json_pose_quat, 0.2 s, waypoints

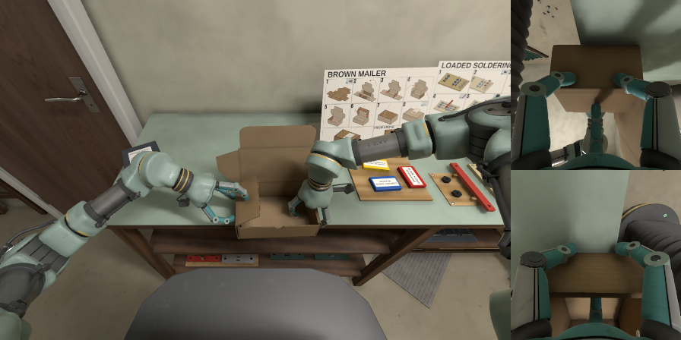R 446 -168 869, 1 -3 -100, -89 46 -2, 65, tips 0 -40 147, 35 20 146, -36 20 146. L 440 57 931, 2 -76 -65, 85 35 -38, 63, tips 0 39 146, 36 -22 146, -33 -19 146. Base. Head 0 49. Camera 101 0 1460, 66 0 -75, 0 -100 0
{"right": {"position": [0.446, -0.168, 0.869], "rotation": [0.006, 0.519, -0.855, 0.016], "gripper": 0.065, "thumb": [0.000, -0.040, 0.147], "index": [0.035, 0.020, 0.146], "middle": [-0.036, 0.020, 0.146]}, "left": {"position": [0.440, 0.057, 0.931], "rotation": [0.214, 0.441, 0.795, -0.358], "gripper": 0.063, "thumb": [0.000, 0.039, 0.146], "index": [0.036, -0.022, 0.146], "middle": [-0.033, -0.019, 0.146]}, "base": [0.000, 0.000, 0.000], "head": [0.001, 0.848]}

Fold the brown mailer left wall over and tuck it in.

{"right": {"position": [0.447, -0.167, 0.860], "rotation": [0.011, 0.517, -0.855, 0.026], "gripper": 0.080, "middle": [-0.057, 0.026, 0.148]}, "left": {"position": [0.441, 0.052, 0.929], "rotation": [0.167, 0.458, 0.826, -0.283], "gripper": 0.067, "thumb": [0.000, 0.041, 0.146], "index": [0.036, -0.021, 0.146], "middle": [-0.034, -0.019, 0.146]}}
